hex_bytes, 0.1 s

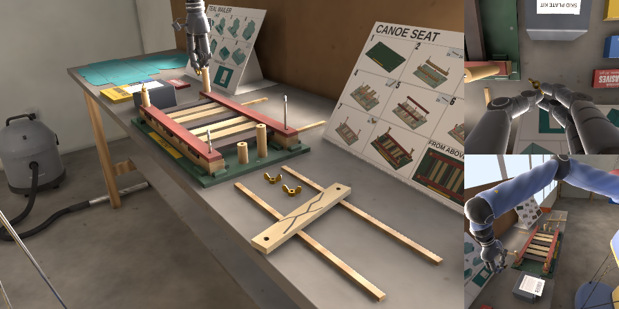R -127 315 1356, 0 100 0, -46 0 89, 0, tips 0 -8 175, 15 6 177, -15 3 176. Base. Camera 1244, -3 43 90, 100 8 0

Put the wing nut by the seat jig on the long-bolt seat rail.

81B7B37AF8007FC5B1FFF800800800800800800800800800800800800
